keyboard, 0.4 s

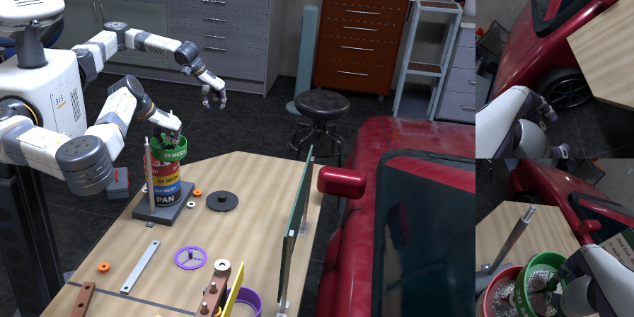R -185 696 1174, 1 100 0, 92 0 39, 0, tips 16 38 124, 16 59 125, 6 45 63, -10 43 56, -22 42 51. L -69 771 1614, 0 100 0, -99 0 10, 22, tips 15 -21 125, 15 -73 126, 6 -44 74, -10 -40 66, -21 -39 60. Base. Camera 917, 1 53 85, 100 -3 0

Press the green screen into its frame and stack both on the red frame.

R> a20 f6 w16 q1 L> x1
